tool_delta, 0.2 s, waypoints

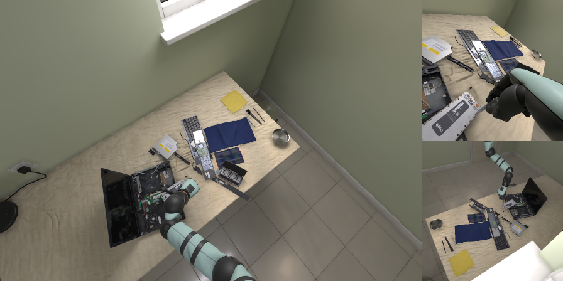R -128 906 100, -21 98 -5, 61 17 77, 0, tips 15 38 124, 21 54 125, 5 51 124, -12 43 55, -28 40 51. Base. Camera 1777, 0 93 38, 100 0 0

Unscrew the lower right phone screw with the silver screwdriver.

R499501506500500500500t501509497i499491496m500499499r500499501l500499501 B500500500
